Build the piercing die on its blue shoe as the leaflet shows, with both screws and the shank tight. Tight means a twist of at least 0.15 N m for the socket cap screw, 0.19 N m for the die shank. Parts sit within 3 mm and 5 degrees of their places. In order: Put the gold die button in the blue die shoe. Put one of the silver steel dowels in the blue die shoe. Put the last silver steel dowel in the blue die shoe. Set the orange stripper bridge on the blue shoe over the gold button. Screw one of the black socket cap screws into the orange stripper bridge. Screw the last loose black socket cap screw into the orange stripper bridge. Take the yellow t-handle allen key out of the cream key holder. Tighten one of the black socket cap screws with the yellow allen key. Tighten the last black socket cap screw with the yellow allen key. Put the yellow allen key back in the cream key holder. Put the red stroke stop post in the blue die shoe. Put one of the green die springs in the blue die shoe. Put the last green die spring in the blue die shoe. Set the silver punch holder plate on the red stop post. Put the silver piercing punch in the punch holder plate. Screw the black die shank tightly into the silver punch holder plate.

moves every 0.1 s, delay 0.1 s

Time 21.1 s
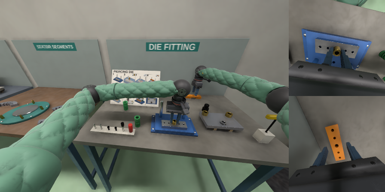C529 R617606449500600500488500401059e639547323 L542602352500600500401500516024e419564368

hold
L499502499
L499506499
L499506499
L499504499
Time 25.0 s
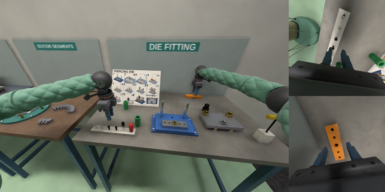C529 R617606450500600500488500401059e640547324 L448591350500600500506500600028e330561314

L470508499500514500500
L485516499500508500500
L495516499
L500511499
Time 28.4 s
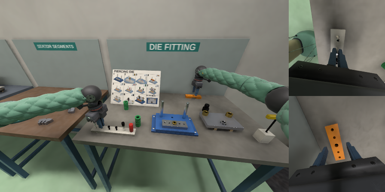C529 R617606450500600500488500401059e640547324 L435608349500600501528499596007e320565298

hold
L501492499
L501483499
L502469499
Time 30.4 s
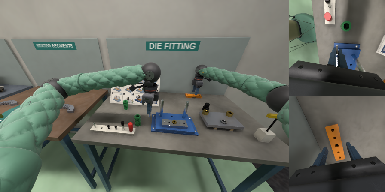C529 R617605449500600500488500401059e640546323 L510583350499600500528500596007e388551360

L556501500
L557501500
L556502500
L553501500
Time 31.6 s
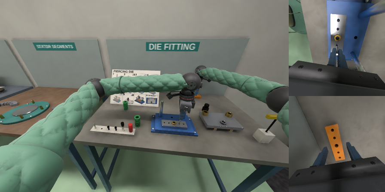C529 R617606449500600500488500401059e639547323 L550594350500600500528500596007e427554369

hold
hold
hold
L498498499
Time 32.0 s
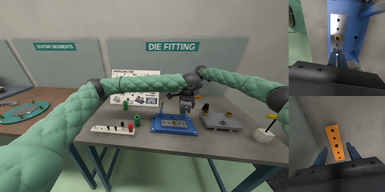C529 R617606449500600500488500401059e639547323 L550594351500600500528500596007e427554369

L497498499
hold
L498499500
hold
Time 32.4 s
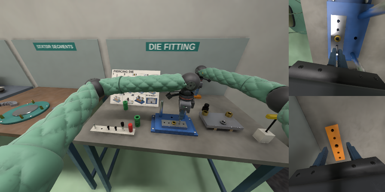C529 R617606449500600500488500401059e639547323 L549594351500600500528500596007e427554369

hold
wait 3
L499502498500500499500
L499506498501500499500
L499508499
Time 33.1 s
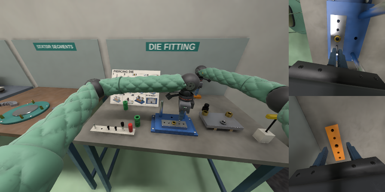C529 R617606449500600500488500401059e639547323 L549595351500600500528500596007e426555369

L499506499
L499503499
hold
hold
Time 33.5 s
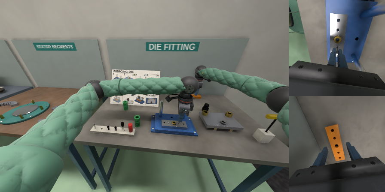C529 R617606449500600500488500401059e639547323 L549598351501600501528499596007e426557369

hold
L498503499
L498507499
L499508499
L499506499
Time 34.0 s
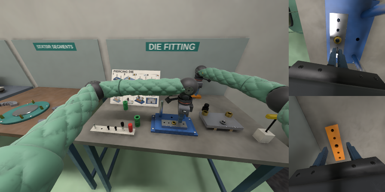C529 R617606449500600500488500401059e639547323 L549600351501600501528499596007e426558369

L498503499
hold
L498499499
hold
L498499499500500500515
L498499499500500500513
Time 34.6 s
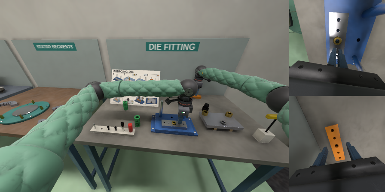C529 R617606449500600500488500401059e639547323 L549601351501600501528499596007e425559369

hold
L499499499
hold
hold
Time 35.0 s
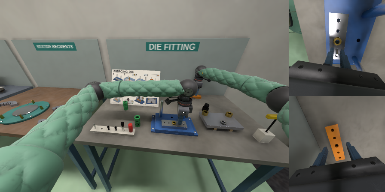C529 R617606449500600500488500401059e639547323 L549601351501600501528499596020e426559369

hold
hold
hold
L499492499
L498484499
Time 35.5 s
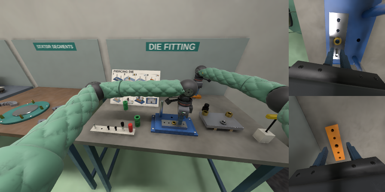C529 R617606449500600500488500401059e639547323 L549601351501600501528499596020e426559369

L492472499
L483466499500499500508
L466475499
L450489499500498500500e453499492
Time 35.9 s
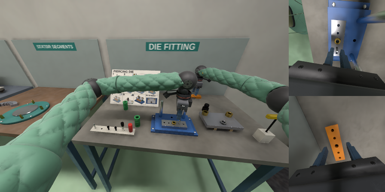C529 R616606449500600500488500401059e639547323 L542590351500600501527499596028e419553368

Re489509509 L443497499499498500500e445504489
L441499499500497500500e443507487
L443498499e445506484
Re489507508 L443501498500498501500e444507481
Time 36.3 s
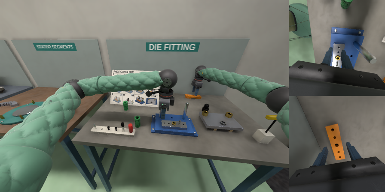C529 R617607449500600500488500401059e639548323 L521591350501600501524499597028e401555364

L442500499499498501500e443508478
Re488508509 L443498500499498500500e444505475
L442498499500497500500
L442500498
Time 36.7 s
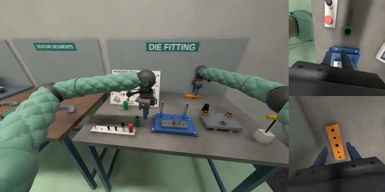C529 R617606449500600500488500401059e640546323 L497590350501600501521499598028e376554355

L442498499500498501500
L443499499499498501500
L443499499499497500500
L444499499500497500500e453502456
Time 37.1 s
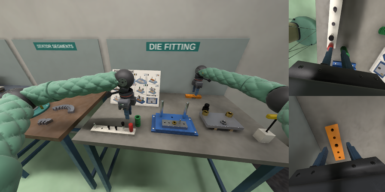C529 R617606449500600500488500401059e640547323 L470589350501600500517500598028e347557334

L444499499e455500453
L443499499500498501500e457500451
L444499498500498501500
L445499499500497501500
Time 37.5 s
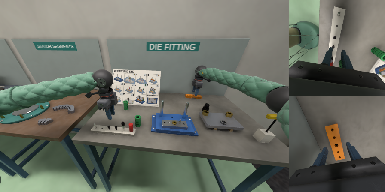C529 R617606450500600500488500401059e640547324 L449590350501600500515500599028e332556317

L446499499
L451501499500498500500
L467509499
L482517499
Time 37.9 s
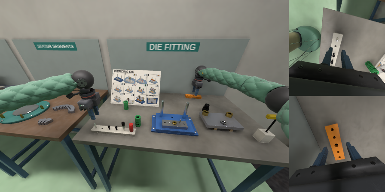C529 R617606450500600500488500401059e640547324 L427591350501600500511500599028e318557294

L494517499
L499512499
hold
hold
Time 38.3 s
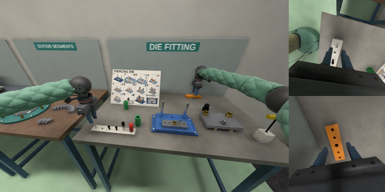C529 R617606450500600500488500401059e640547324 L424598350500600500512500599028e315558288

hold
hold
L501499499
hold
L502499499
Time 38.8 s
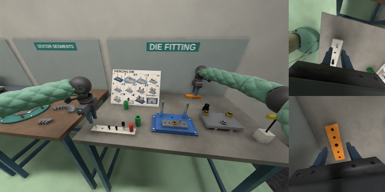C529 R618606450500600500488500401059e640547324 L424598350500600500512500599028e315558288

L503499499
L503499499
hold
hold
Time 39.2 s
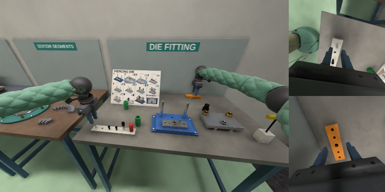C529 R617606450500600500488500401059e640547324 L425598350500600500512500599028e315558289

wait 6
L500497498
hold
hold
hold
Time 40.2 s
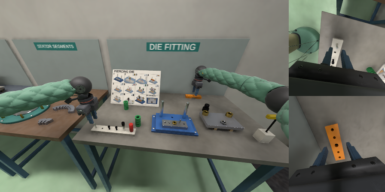C529 R617606450500600500488500401059e640547324 L425598350500600500512500599028e315558289

L501503499
L501507499
L500513499
L500516499
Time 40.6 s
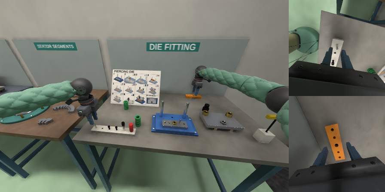C529 R617606450500600500488500401059e640547324 L425600350500600500512500599028e315558289

L500515499
L501512499
L501508499
L501504499
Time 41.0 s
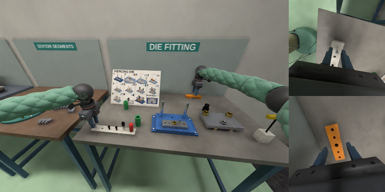C529 R617606450500600500488500401059e640547324 L425607350500600500512500599028e315560288

hold
hold
L501498499500499501472
hold
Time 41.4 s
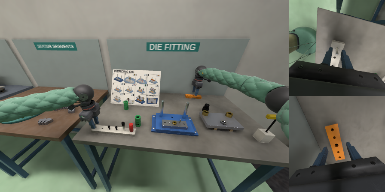C529 R617606450500600500488500401059e640547324 L425608350500600500511500599028e315560288

L501499499500500500500
hold
hold
hold
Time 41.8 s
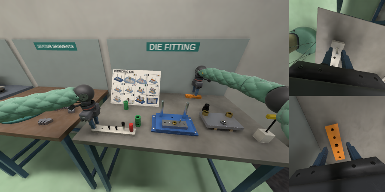C529 R617606450500600500488500401059e640547324 L425608350500600500511500599028e315560288

hold
hold
hold
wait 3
L500492499
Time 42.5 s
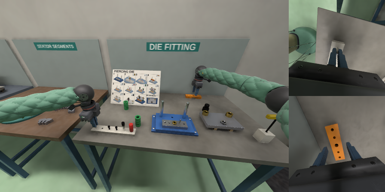C529 R617606450500600500488500401059e640547324 L425608350500600500511500599007e315560288

L500484499
L501471499e504493509
L503461499e505489513
L511453499e510491522
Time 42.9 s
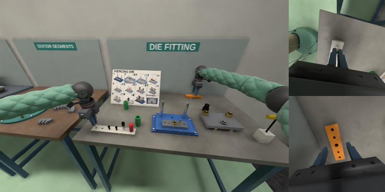C529 R618606450500600500488500401059e640547324 L425600350500600500511500599007e316557289

L520454499e515493531
L534465500
L546480500
L554492500
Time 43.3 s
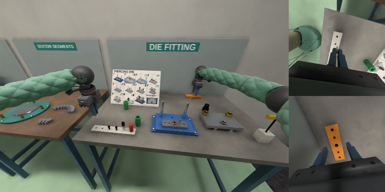C529 R618606450500600500488500401059e640547324 L433584351500600500511500599007e320555299

L556499500
L555503499e542501553
L554503499e542500549
L554503499e547501548
